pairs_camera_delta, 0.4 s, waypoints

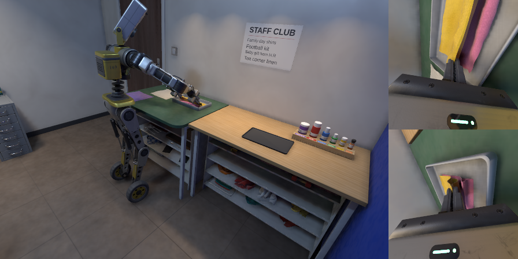R 34 -242 1735, 42 41 81, -51 85 -16, 3. L -124 -314 1849, 41 40 82, -51 85 -16, 2. Base. Camera 1451, 6 -88 -47

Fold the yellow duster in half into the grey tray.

R: position x=-10 y=+16 z=-5 grip=-3 | L: position x=-10 y=+16 z=-5 grip=-2 | base forward=+0 left=+0 turn_left=+0.0
